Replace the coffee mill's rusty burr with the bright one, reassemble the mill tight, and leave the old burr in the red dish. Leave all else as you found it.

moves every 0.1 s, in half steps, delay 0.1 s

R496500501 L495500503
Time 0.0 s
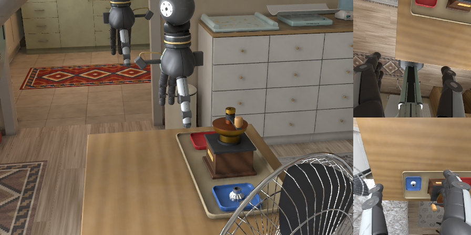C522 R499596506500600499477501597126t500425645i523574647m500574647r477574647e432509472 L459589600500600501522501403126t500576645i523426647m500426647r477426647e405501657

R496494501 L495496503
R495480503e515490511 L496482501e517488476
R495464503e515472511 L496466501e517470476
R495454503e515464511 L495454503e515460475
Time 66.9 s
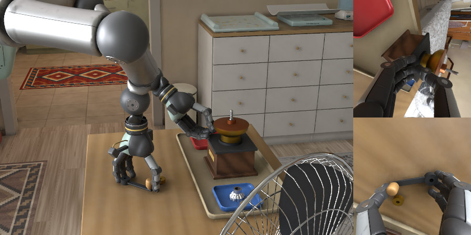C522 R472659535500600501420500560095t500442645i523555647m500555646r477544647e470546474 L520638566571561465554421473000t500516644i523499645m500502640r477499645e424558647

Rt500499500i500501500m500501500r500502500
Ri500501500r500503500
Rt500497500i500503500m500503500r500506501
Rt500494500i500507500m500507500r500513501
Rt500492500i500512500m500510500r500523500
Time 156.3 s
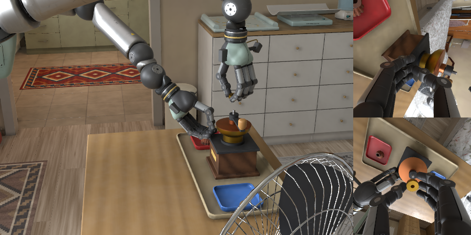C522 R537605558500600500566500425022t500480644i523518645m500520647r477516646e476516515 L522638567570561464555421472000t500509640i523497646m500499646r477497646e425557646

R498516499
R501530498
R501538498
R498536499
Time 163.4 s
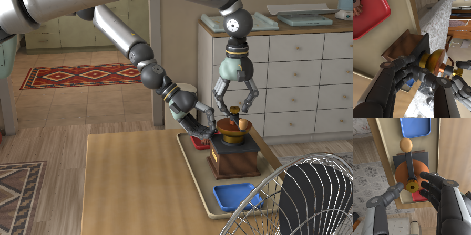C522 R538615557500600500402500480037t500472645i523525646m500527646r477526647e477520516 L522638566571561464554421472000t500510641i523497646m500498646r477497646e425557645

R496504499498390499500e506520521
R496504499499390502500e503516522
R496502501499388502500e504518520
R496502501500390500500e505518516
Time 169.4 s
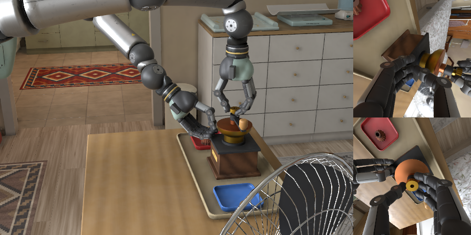C522 R538615557500600500594500466024t500479645i523514645m500521647r477514645e479527513 L523638566571561464554421472000t500511641i523497646m500499645r477497646e425558645

Rt500498500i500504500m500504500r500504500
Rt500494500i500509500m500507500r500509500
Rt500493500i500509501m500505500r500509501
Rt500495500i500508501m500502500r500508501
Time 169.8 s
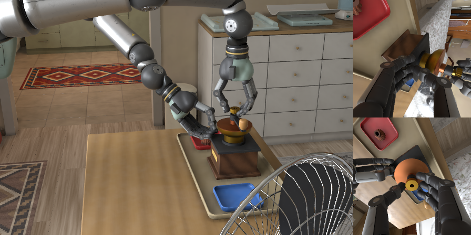C522 R538616556500600500594500466033t500476645i523519645m500526647r477520645e479527513 L523638566571561464554421472000t500511641i523497646m500499645r477497646e425557645

Rt500498500m500499500
hold
R496504501500496500500
R496504501498474499500
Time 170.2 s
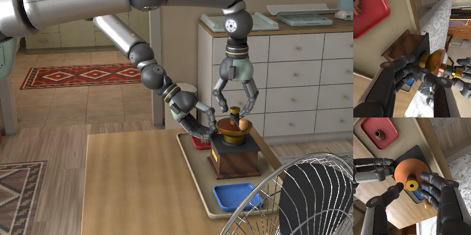C522 R538616556500600500594500466036t500472645i523525646m500526647r477525646e479527513 L523638566571561464554421472000t500511641i523497646m500499645r477497646e425557645

R496502499497446501500
R496502501499418502500e499494529
R496502501500402500500
R496500499500392500500
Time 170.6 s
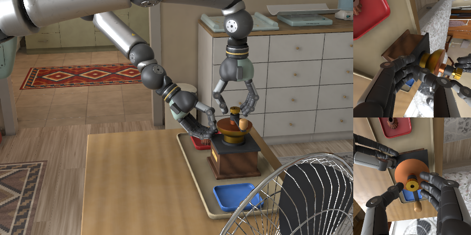C522 R538616557500600499599500514036t500472645i523525646m500526647r477525646e479525514 L523638566571561464554421472000t500511641i523497646m500499645r477497646e425557645

R496502499500392500500
R496502499499390502500
R496502501499388502500e502508526
R497502501500390500500
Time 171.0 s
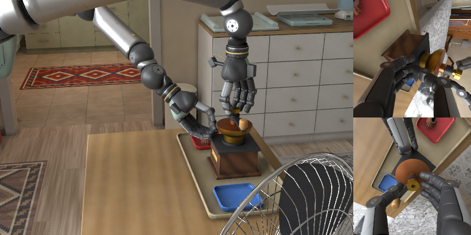C522 R539615556500600499557501582036t500472645i523525646m500526647r477525646e478521515 L523638566571561464554421472000t500511641i523497646m500499645r477497646e425557645

R494504498500394500500e505518516
R496502499500392500500
R496504499499390502500e504518525
R496502501499392502500e505522523
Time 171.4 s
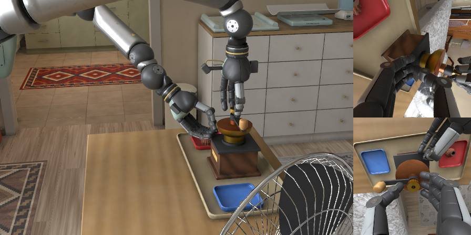C522 R538616556500600500479500598036t500472645i523525646m500526647r477525646e477520515 L523638566571561464554421472000t500511641i523497646m500499645r477497646e425557645

R496504501500390500500e506522519
R496504499500388500500e504518518
R496504501500390500500e504516520
R496502501498392499500e504516520
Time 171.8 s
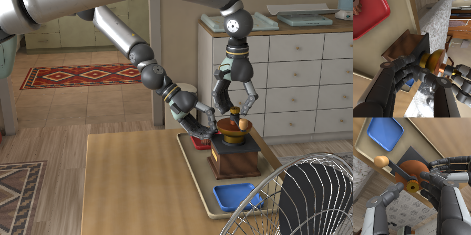C522 R539616556500600500413500549036t500472645i523525646m500526647r477525646e477520515 L523638566571561464554421472000t500511641i523497646m500499645r477497646e425557645

R496502501498392499500e505518523
R496502501499390502500e504520520
R496502499499392502500
R496504499500392500500e504516518
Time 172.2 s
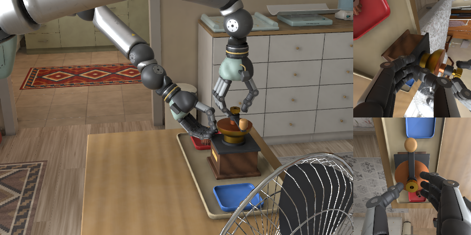C522 R539616556500600500405500469036t500472645i523525646m500526647r477525646e477521515 L523638566571561464554421472000t500511642i523497646m500499645r477497646e425557645

R496502501500392500500e505522516
R496504499500392500500e506522519
R496502501500392500500
R496502499500392500500e504514520
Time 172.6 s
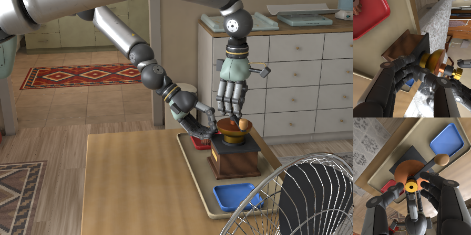C522 R539616556500600500458500409036t500472645i523525646m500526647r477525646e477521515 L523638566571561464554421472000t500512642i523497646m500499645r477497646e425557645

R496502499500390500500e506522521
R496504499497392501500
R496502501498392499500t500501500i500499500m500498500r500499500
R497500501500408500500t500504500i500496500m500495500r500496500
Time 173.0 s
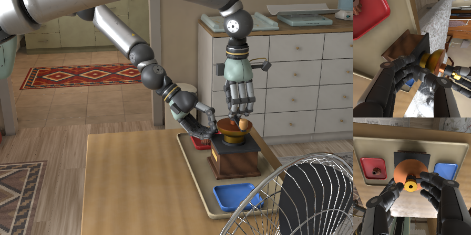C522 R538616556500600499538499408036t500472645i523525646m500526647r477525646e477520516 L523638566571561464554421472000t500512642i523497646m500499644r477497646e425558645

R496502499500430500500m500495500
R496502499500462500500t500504500m500495500r500496500
R496502499500488500500t500504501i500496501r500496501
Rt500502500i500500501m500499500r500500501
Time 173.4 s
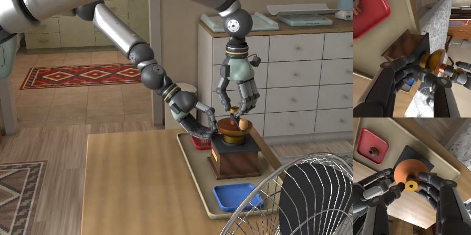C522 R538616556500600500573499432027t500476645i523522646m500521647r477521646e476516517 L523638566571561464554421472000t500512642i523497646m500499644r477497646e425558645

Rt500504499i500499500m500498500r500499500
Rt500507498i500498499m500497499r500498499
hold
Rt500509498i500496499m500495499r500496499
R498502499499504502500t500508497
R498502499499528502500m500494498
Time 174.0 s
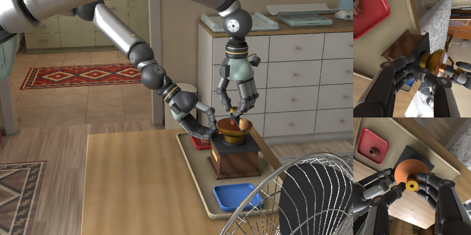C522 R538616557500600500573500432023t500479645i523518646m500519647r477518646e476516517 L523638566571561464554421472000t500512642i523497646m500499644r477497646e425558645

R498502499500556500500t500508497m500494498
R499502497500582500500i500498500r500498500
R497504497500600500500
R497504497500608500500
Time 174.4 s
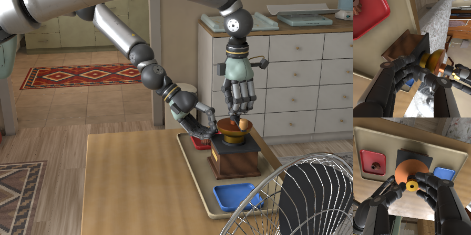C522 R538615557500600500535500406022t500479644i523516646m500519647r477516646e477519516 L523638566571561464554421472000t500512642i523497646m500499644r477497646e425558645

R495504496500614500500m500493499
R495504496500610500500t500508498
R495504496500610500500m500493498
R495504496499612502500e506528521
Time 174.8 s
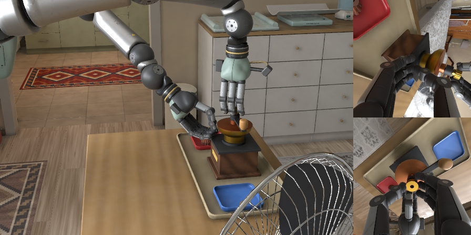C522 R539615557500600500454500411022t500479644i523515646m500519647r477515646e478524514 L523638566571561464554421472000t500512642i523497646m500499644r477497646e425558645

R495504496499610502500e504516527
R495504496498610499500
R492504497498610499500e503516522
R492504497500610500500e502510524
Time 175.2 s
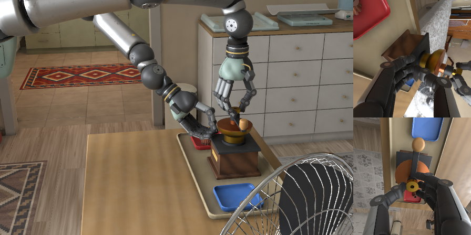C522 R539615557500600500403500475022t500480645i523515646m500519647r477515646e479526514 L523638566571561464554421472000t500512642i523497646m500499644r477497646e425557645

R494504498500610500500e502512524
R494504498500612500500e502512524
R494504498500612500500
R492504497500608500500e504518520
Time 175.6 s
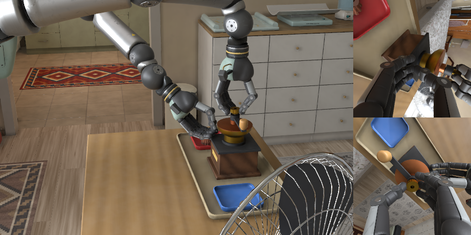C522 R539615557501600499416501555022t500480644i523515646m500520647r477515646e479525514 L523638566571561464554421472000t500512642i523497646m500499644r477497646e425557645

R492504497499610502500i500499500m500491498r500499500e501512522
R494502500500610500500e503510528
R494504498500608500500
R494504498500610500500e503516522
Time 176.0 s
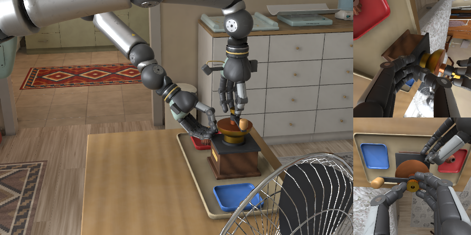C522 R539616557500600499483501599021t500481644i523514645m500520647r477514646e479525514 L523638566571561464554421472000t500512642i523497646m500499644r477497646e425557645

R496504499500610500500e502512524
R496502501500608500500e503516522
R496504499500612500500e502512524
R496504499500612500500t500505499m500490497
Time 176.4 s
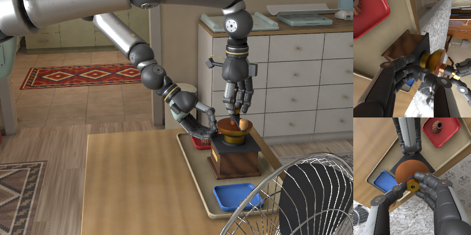C522 R538616557500600500561500579021t500481644i523514645m500520647r477514646e479526514 L523638566571561464554421472000t500512642i523497646m500499644r477497646e425558645

R496504499498612499500e502514524
R496504499500610500500e502510524
R494502498500608500500t500505499m500492498
R495504496500590500500i500501500r500501500e504522518
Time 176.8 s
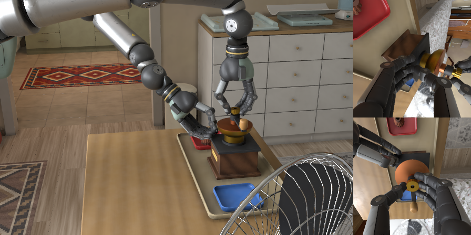C522 R539616557500600500600500508022t500480645i523514645m500520647r477514646e479526514 L523638566571561464554421472000t500512642i523497646m500499644r477497646e425558645

R495504496499568502500t500503499m500494499
R494504498500540500500t500501500i500501500m500498500r500501500
Rt500500499m500501500
Lt500498500
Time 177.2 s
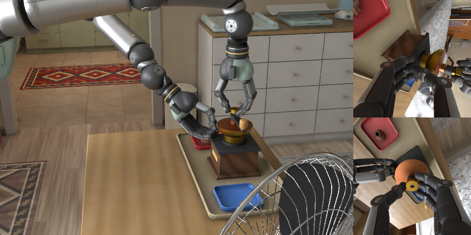C522 R539616557500600500594500466023t500480645i523515646m500520648r477515646e479527513 L523638566571561464554421472000t500512642i523497646m500499644r477497646e425558645

Rt500499500i500501500m500501500r500501500
Rt500499500m500501500
Rt500497500i500503500m500503499r500503500
Rt500493500i500508500m500506499r500509500
Rt500493500i500509501r500509501 Lt500498500
Rt500496500m500503500r500508501
